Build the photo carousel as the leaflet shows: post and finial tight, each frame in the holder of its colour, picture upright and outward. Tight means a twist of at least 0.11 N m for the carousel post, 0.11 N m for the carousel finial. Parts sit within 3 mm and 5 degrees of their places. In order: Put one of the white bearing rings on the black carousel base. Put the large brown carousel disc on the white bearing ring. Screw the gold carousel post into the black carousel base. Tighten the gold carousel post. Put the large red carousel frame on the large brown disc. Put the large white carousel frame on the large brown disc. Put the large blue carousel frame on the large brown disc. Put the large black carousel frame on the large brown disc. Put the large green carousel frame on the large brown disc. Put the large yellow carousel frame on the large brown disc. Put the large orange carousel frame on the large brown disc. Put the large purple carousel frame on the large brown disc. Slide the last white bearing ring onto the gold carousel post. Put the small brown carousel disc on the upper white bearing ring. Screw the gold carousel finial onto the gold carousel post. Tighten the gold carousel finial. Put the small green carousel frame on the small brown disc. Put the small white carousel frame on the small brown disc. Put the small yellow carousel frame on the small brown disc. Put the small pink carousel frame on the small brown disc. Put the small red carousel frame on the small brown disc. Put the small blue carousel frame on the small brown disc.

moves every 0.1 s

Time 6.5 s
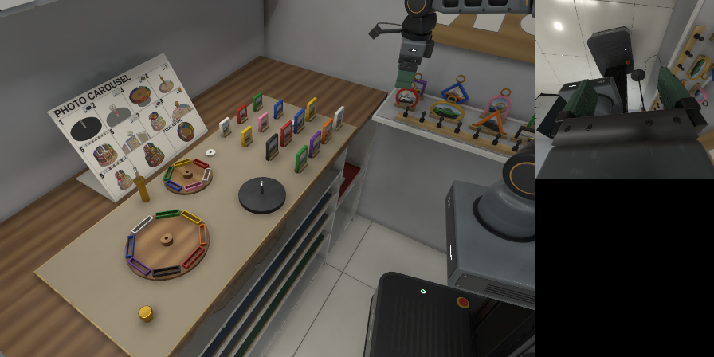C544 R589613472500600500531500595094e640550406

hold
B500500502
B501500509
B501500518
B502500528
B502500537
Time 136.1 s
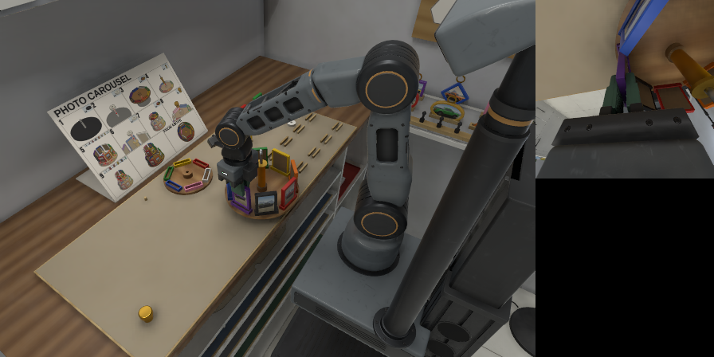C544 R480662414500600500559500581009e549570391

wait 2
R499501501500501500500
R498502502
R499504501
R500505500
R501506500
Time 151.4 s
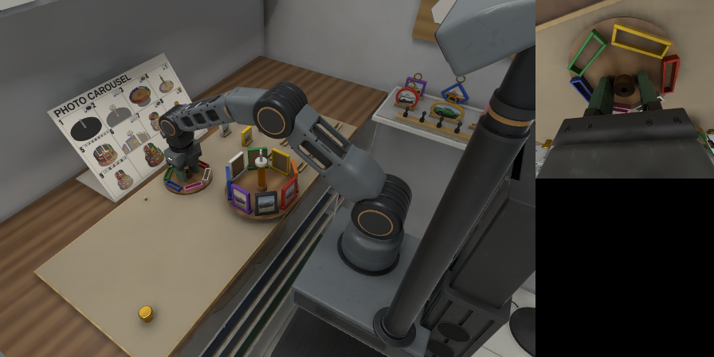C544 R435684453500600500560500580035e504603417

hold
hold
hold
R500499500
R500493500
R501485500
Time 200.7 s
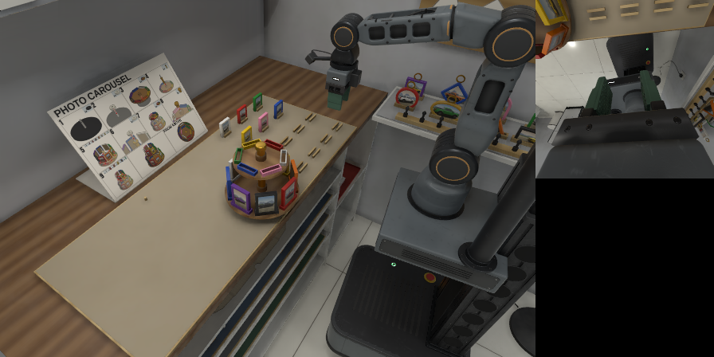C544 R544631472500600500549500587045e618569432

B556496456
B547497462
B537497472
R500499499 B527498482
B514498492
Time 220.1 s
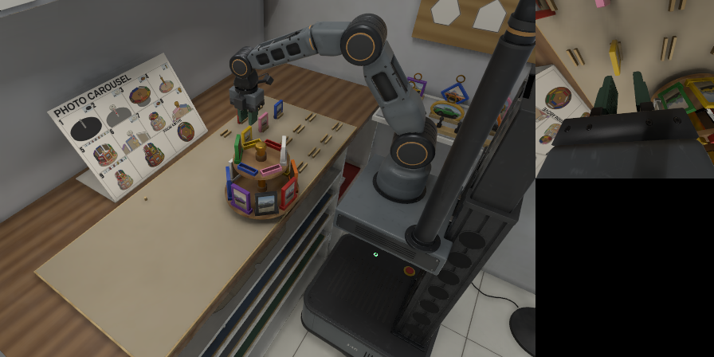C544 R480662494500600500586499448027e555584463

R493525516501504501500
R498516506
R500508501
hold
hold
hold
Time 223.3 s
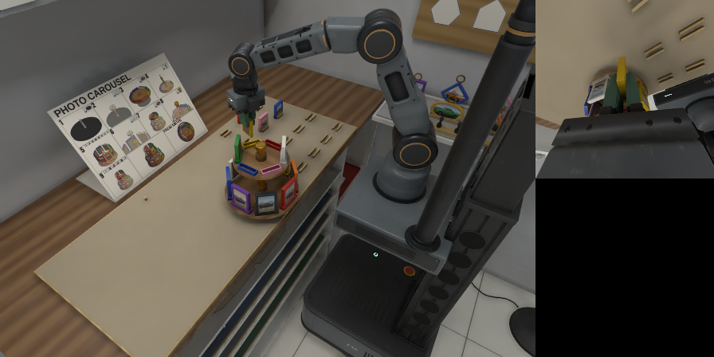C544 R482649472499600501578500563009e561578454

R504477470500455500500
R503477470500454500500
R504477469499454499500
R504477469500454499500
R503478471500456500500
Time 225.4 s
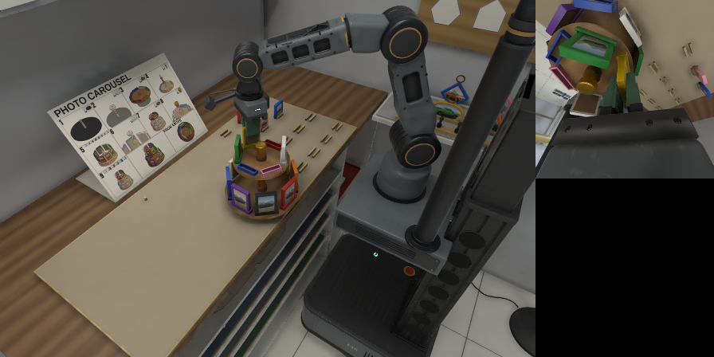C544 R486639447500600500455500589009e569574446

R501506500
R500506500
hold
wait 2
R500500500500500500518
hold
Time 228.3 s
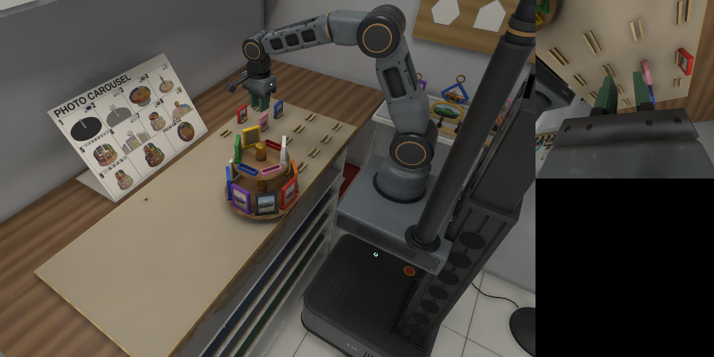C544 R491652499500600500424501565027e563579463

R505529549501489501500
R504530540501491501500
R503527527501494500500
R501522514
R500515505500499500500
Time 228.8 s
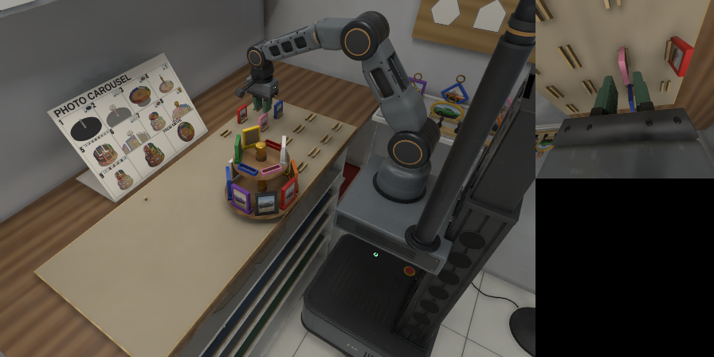C544 R493666517500600500416500554027e557586473

hold
hold
hold
R501505499
R501510499500501500500
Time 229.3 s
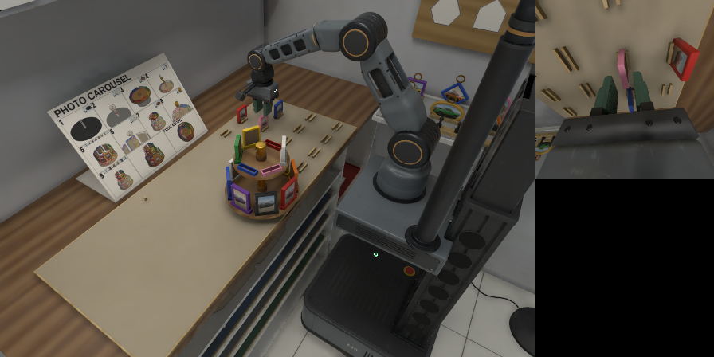C544 R493669517500600500416500554027e557586473

R501515499
R501517499
R501516499
R500512500500500500473
R500506500
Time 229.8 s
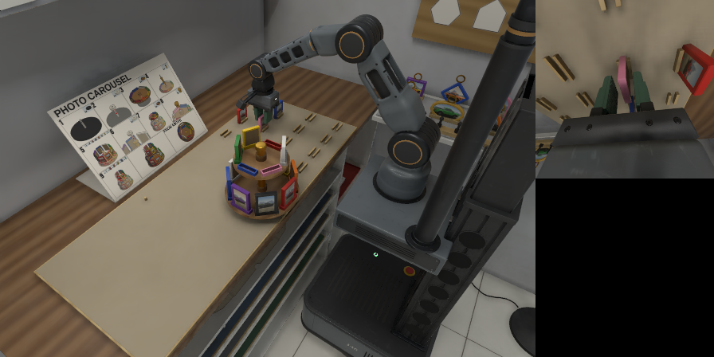C544 R493677517500600500416500555027e555588475

hold
hold
hold
hold
hold
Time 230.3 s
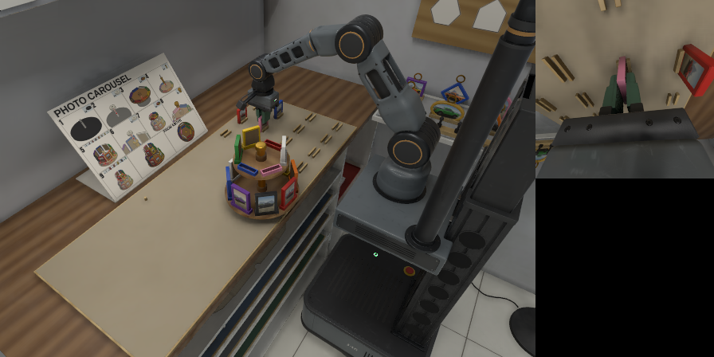C544 R493677517500600500416500555009e555588475

hold
R500499500
R500493500
R500486499
R500475495501501500500
R501468487500502500500
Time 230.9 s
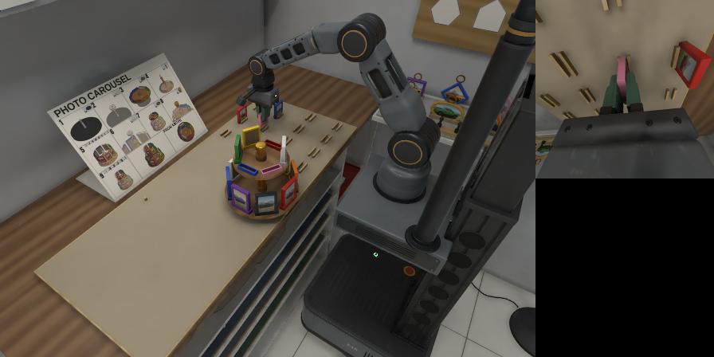C544 R493671516500600500417500555009e556586473

R501462473500504500500
R502461460500507500500
R502462452500508500500
R503462449499508500500
R503461448499507500500
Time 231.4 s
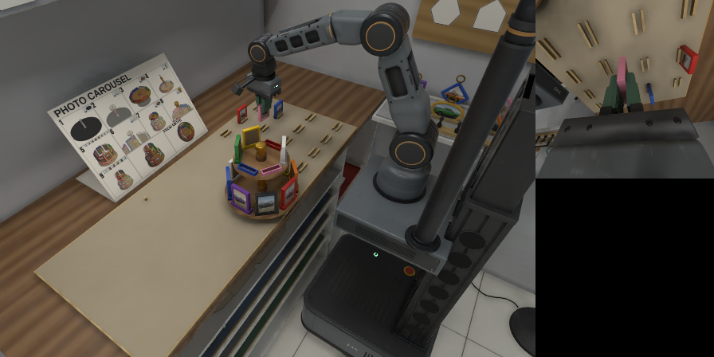C544 R494651496499600501423499564009e567577461

R503461448499507499500
R503461448499508499500
R502462449499508500500
R502461448499508500500
R503463448499508500500
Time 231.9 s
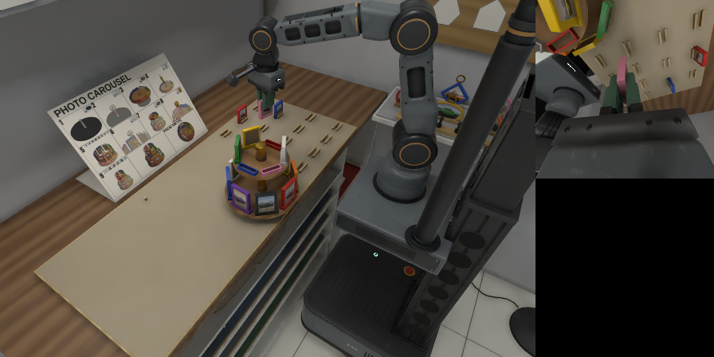C544 R496631469500600501433499574009e578572450

R502471453499507499500
R502479456500507499500
R502489454500507500500
R503496449499508500500
R503501443499509500500
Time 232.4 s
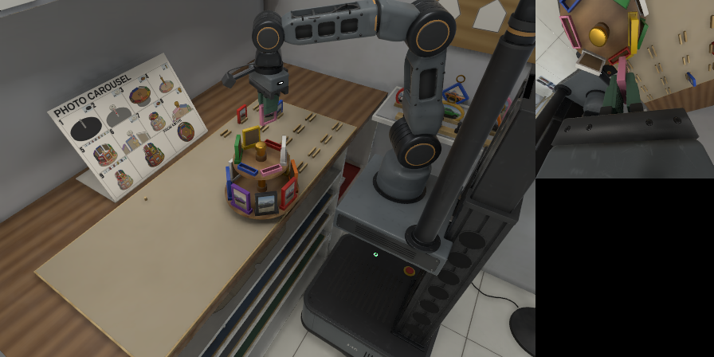C544 R498622445500600501444499583009e583571446

R502503441499509500500
R503507447499508500500
R503513459499506500500
R501524474499504500500
R500531487
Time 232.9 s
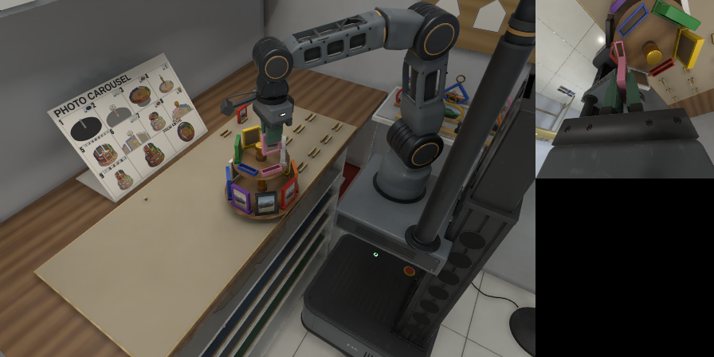C544 R500627421500600500455499589009e581571442

R500529495
R501521499500500500500
R500511500
hold
hold
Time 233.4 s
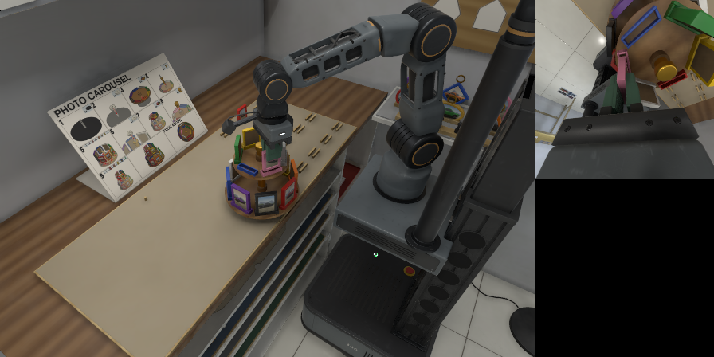C544 R500637420500600500455500589009e580571441

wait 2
R499501500
R499502500
R499504500
R500505500
R500506500
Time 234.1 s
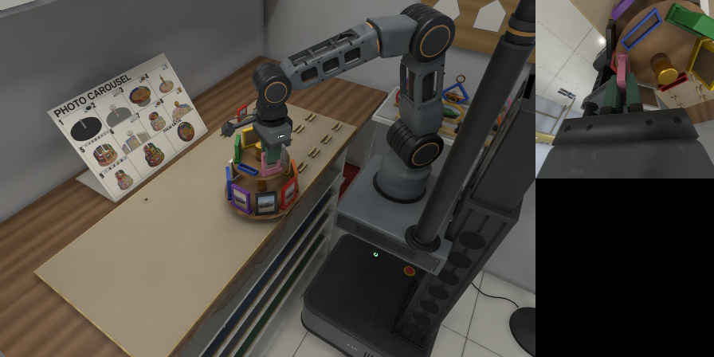C544 R499638420500600500455500589009e579571441

R501506501
R501506501
R500504500
hold
hold
hold
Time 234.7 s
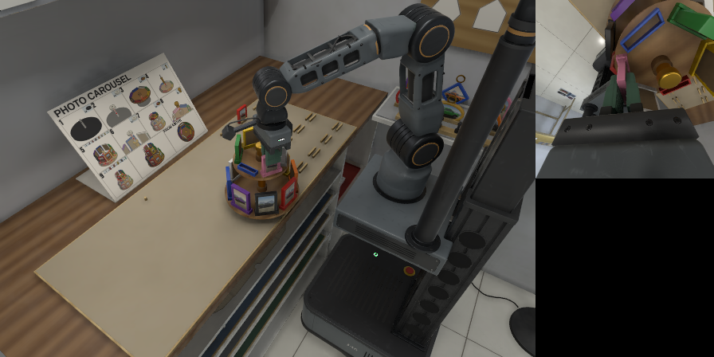C544 R500640420500600500455500589009e579572441

R500500500500500500518
hold
hold
hold
hold
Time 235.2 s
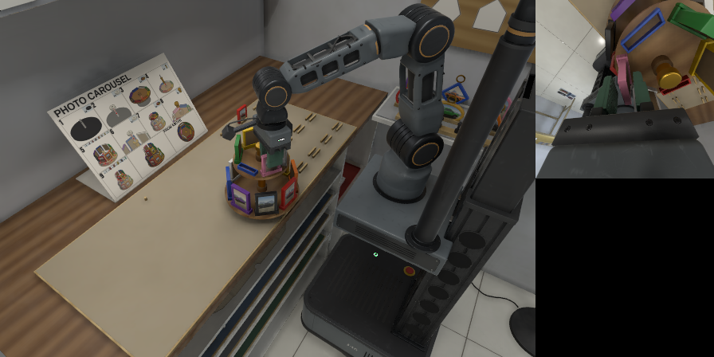C544 R499640420500600500455500589027e579572441

hold
R500498501
R500491500
R500482501
R499474505
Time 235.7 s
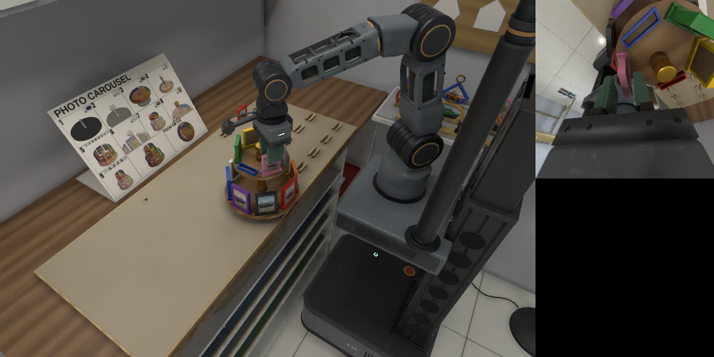C544 R500635420500600500455500589027e580571441

R497473514500498500500
R494482527500496500500
R491493540500494500500
R487500553500493500500
R486504562500492500500
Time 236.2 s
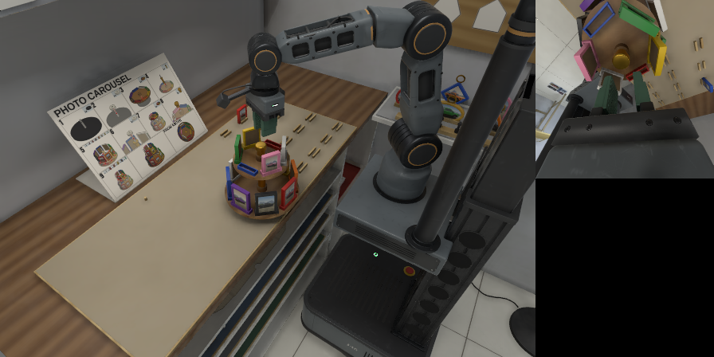C544 R495629439500600500447500585027e579571444

R485506565501491500500
R485509565501491500500
R485514565501491500500
R486520563501491500500
R487524562501491500500
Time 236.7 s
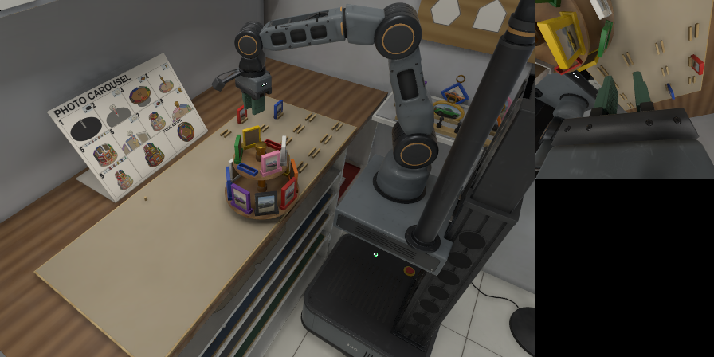C544 R487636472500600500434500575027e569575452

R486527562501492500500
R486528562501492501500
R486528561500492501500
R487528560500492501500
R487528560501492500500
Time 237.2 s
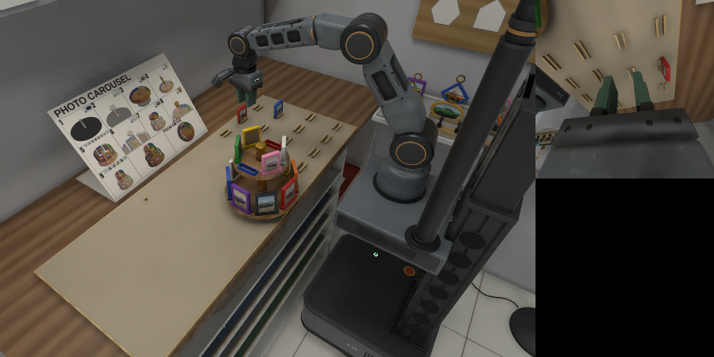C544 R480650503500600499424501565027e555584465

R486528561501491500500
R486529559501492500500
R488530551501493501500
R491529539501494501500
R495525522
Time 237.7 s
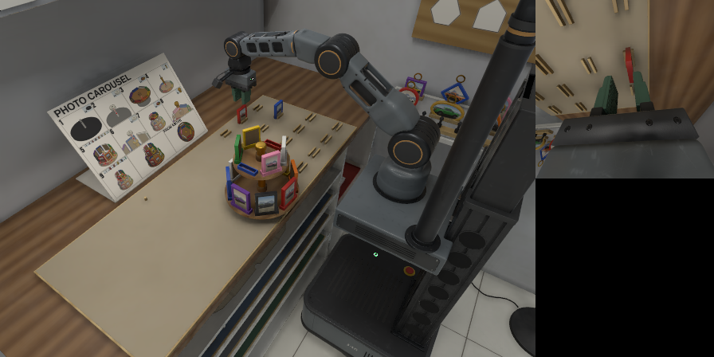C544 R474664529500600500416500554027e544602481

R497520510
R499510502
hold
hold
hold
hold
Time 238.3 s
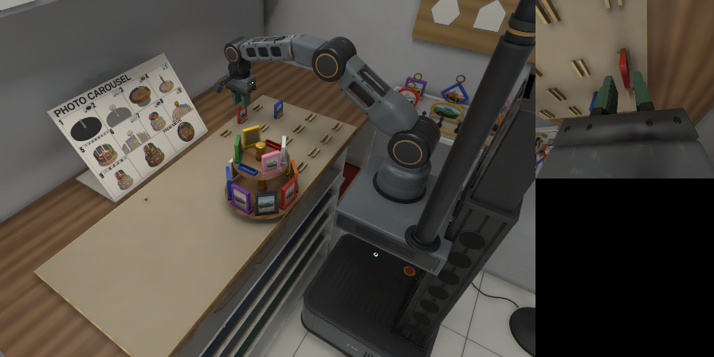C544 R473668530500600500416500554027e542605483

R499505500
R499510500500501500500
R500516500
R500517500
R500515500
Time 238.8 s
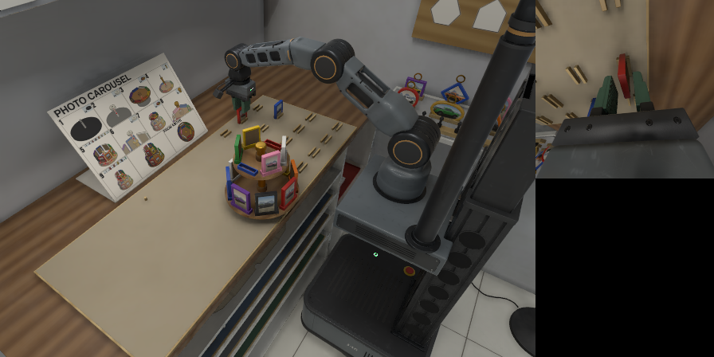C544 R473674530500600500416500555027e541607483

R500512500500500500473
hold
R500502500
hold
hold
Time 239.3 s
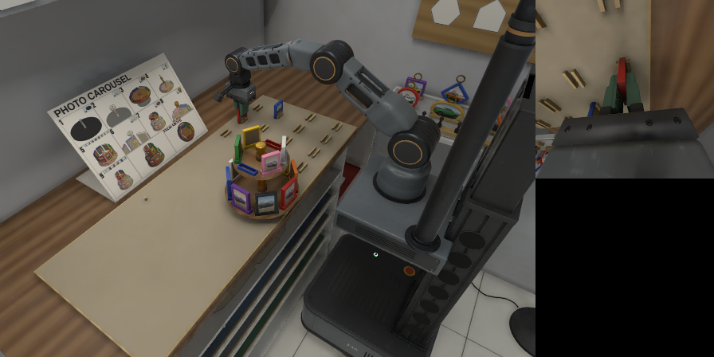C544 R473677530500600500416500555009e541608484

hold
R500499500
R500493500
R501485499
R503475493500497500500
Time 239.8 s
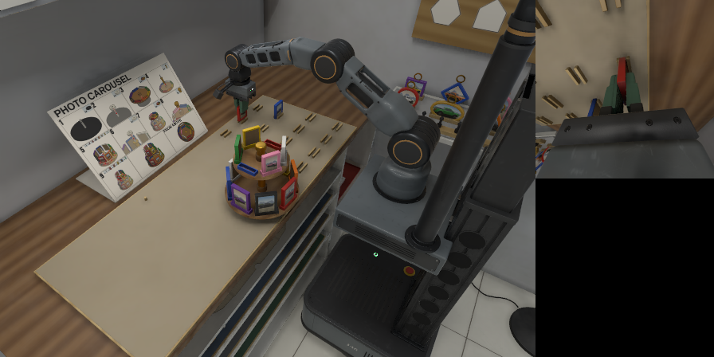C544 R473673530500600500416500555009e541607483

R505468485500492500500
R509466470500484500500
R513467457500477499500
R516467448500473499500
R517468445500471499500
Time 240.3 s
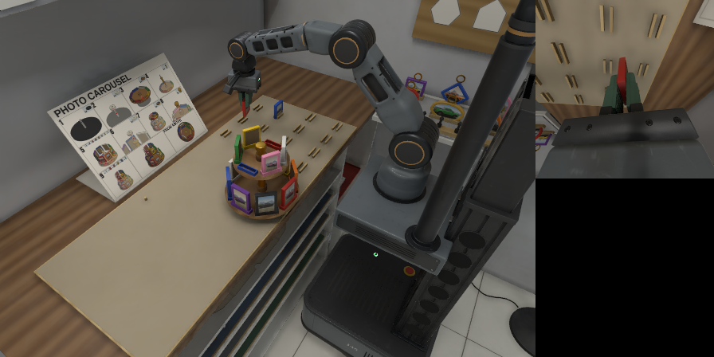C544 R480656510500600501402500522009e550590472

R518468444499470500500
R518468444499470500500
R517468444499470500500
R517468444500470499500
R517468444500470499500
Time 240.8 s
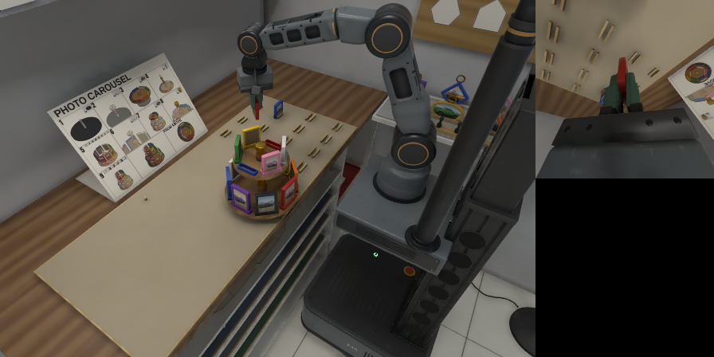C544 R489639482500600501405500468009e567576457

R517467444499470499500
R517468445499470499500
R517469446499471500500
R516471448500473500500
R514477455500476500500
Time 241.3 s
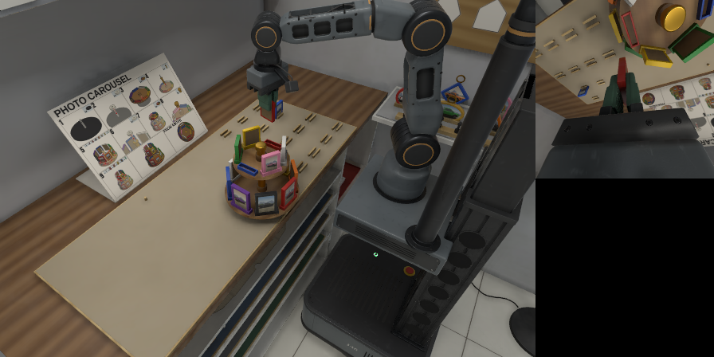C544 R498624454499600501433500426009e581571448

R510491467499482499500
R507506477499487499500
R503523487499493500500
R501533495
R500531499
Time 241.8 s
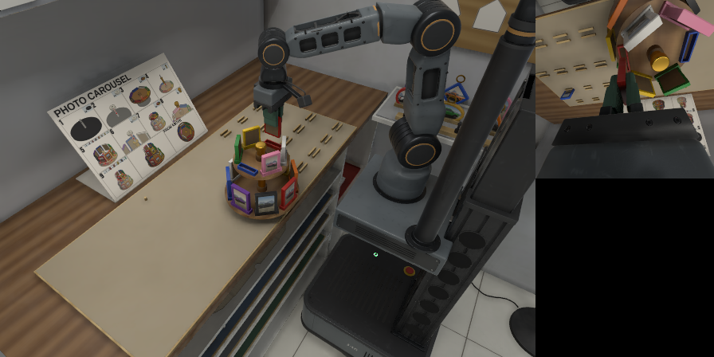C544 R501632446500600500445500416009e585570446

R500522500500500500500
R500512500
hold
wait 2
R501499500
R502500500
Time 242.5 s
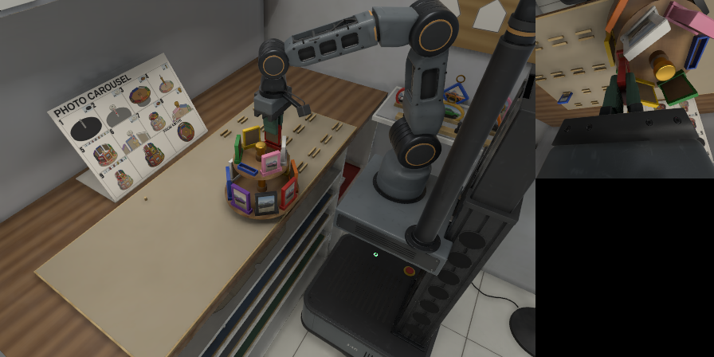C544 R501636446500600500445500416009e584570446

R502502499
R501504499
R500506500
R500506501
R500506500
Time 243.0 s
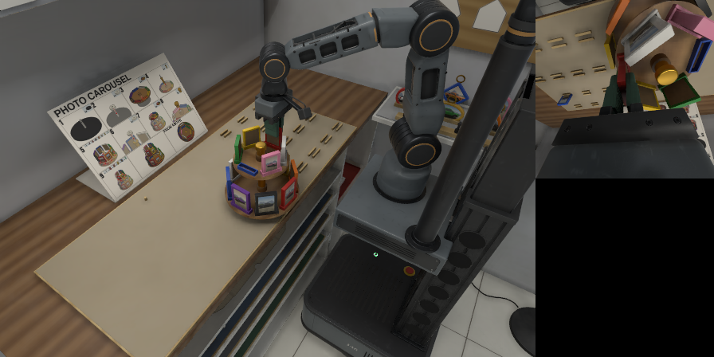C544 R501639446500600500445500416009e584570446

R500505500
R500504500
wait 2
R500500500
hold
R500500500500501500518
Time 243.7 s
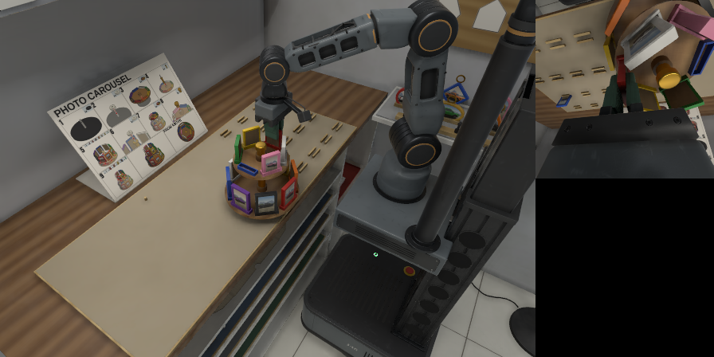C544 R501640446500600500445500416009e583570446

hold
hold
hold
hold
hold
R500496500
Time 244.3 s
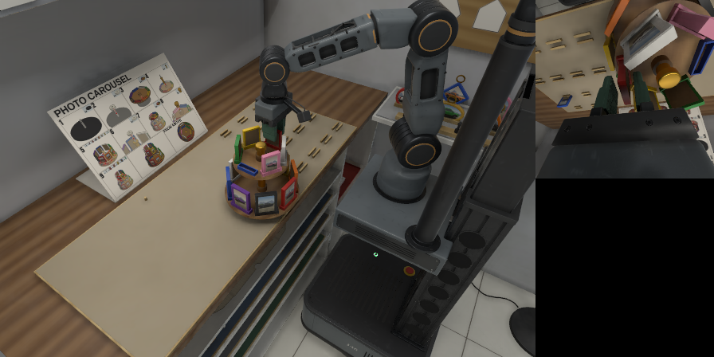C544 R501640446500600500445500417027e583570446

R500489500
R500481502
R500474506500502500500
R501477515500507500500
R502488526500513500500
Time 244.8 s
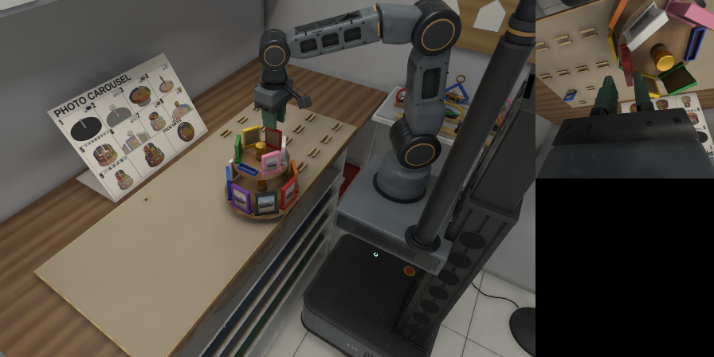C544 R502631448500600500441500419027e585570446

R502502539500519500500
R503512551500524500500
R504518557500527499500
R505522560500528499500
R504524561501529500500
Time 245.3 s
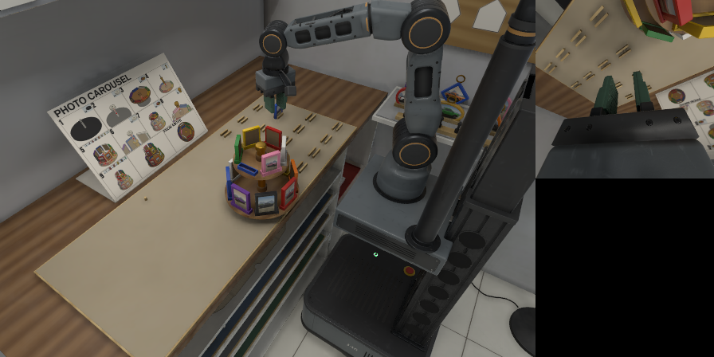C544 R503636474500600499413500451027e582571451

R505524561501529500500
R505524561501529500500
R504525561501529500500
R504524560501529500500
R504524560501529500500
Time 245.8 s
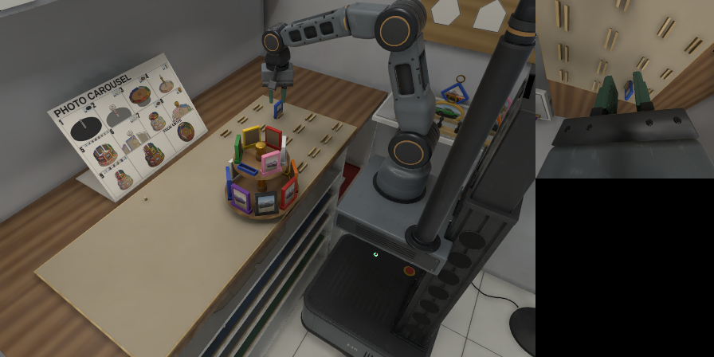C544 R505649505500600499400500501027e573575462

R504524560501529500500
R504524560501528500500
R504525555501526500500
R503527547501522500500
R502525531501516500500
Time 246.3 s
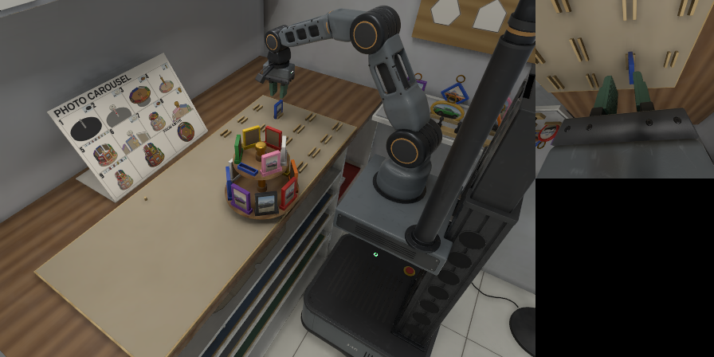C544 R507661534500600500412500547027e564584478

R501522517500509500500
R500515506
R499507502
hold
hold
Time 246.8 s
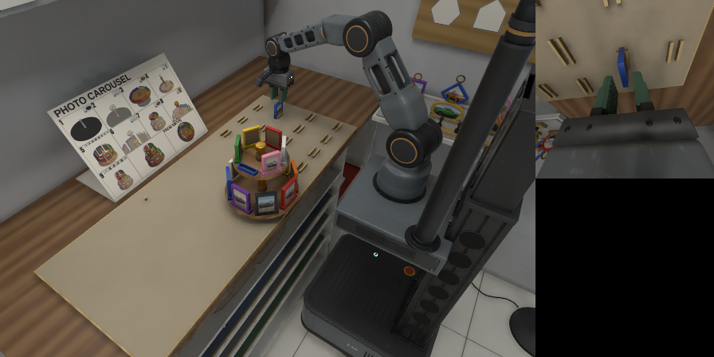C544 R507668539500600500416501554027e561588482

R500505498501501500500
R500510497
R500515497500501500500
R500518499
R500516500
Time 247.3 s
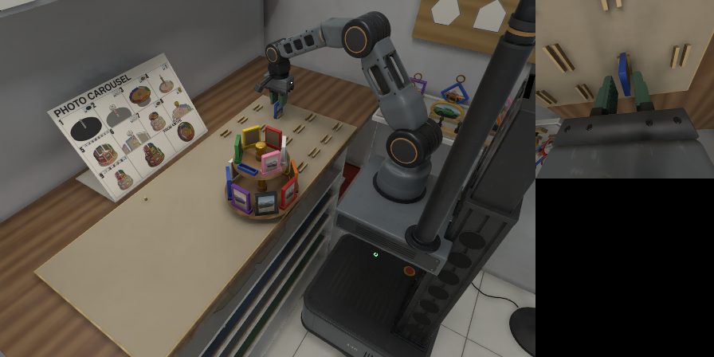C544 R507674538500600500416500555027e560589483

R500512500500500501473
hold
R500502500
hold
hold
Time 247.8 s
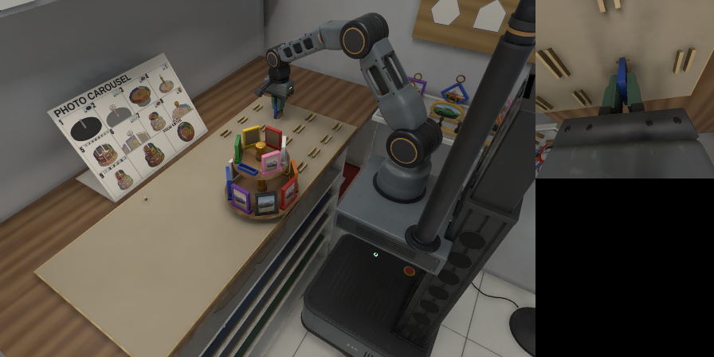C544 R507677538500600500416500555009e560590484

hold
R500499500
R500493500
R500485498500501500500
R499475493500503500500
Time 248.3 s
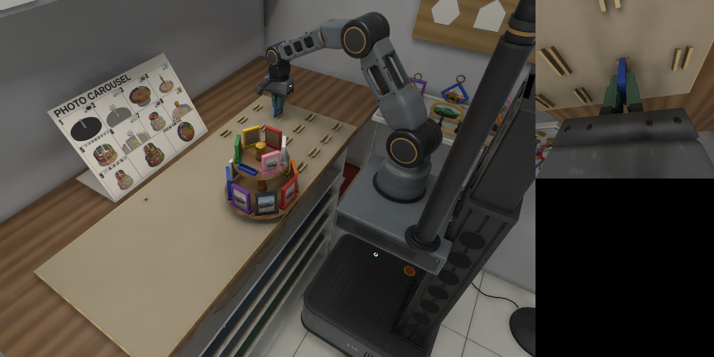C544 R507674538499600500417499555009e561589483

R497469484500506499500
R493466469500512499500
R490467455500517500500
R489468446500520500500
R489469444499522500500
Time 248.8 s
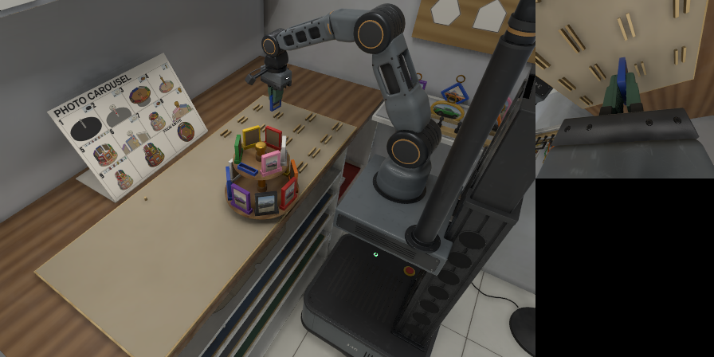C544 R503657520500600501432499573009e566580470

R488469444499522500500
R488468442499522500500
R488468442499522500500
R488469442499522500500
R488470443499522500500
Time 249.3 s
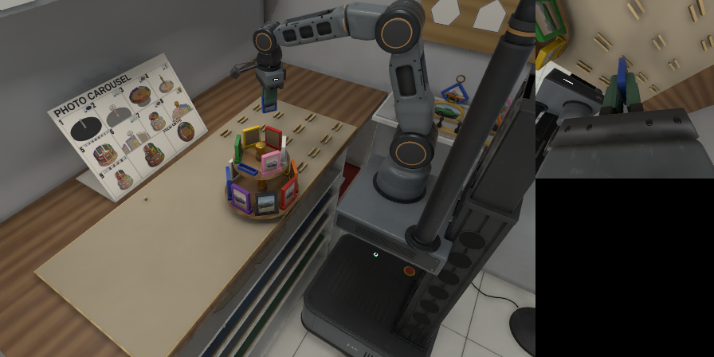C544 R498641490500600501465499594009e573574457

R488469442499523500500
R488468442499522500500
R488469443499522500500
R487472441499523500500
R487476439499523500500
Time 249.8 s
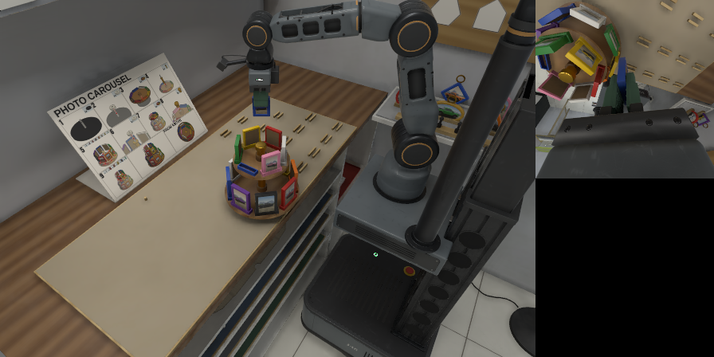C544 R492625460500600501505499600009e576572449

R487484438499524500500
R487490437499524500500
R487494439499523500500
R488497443499522500500
R491507457499517500500
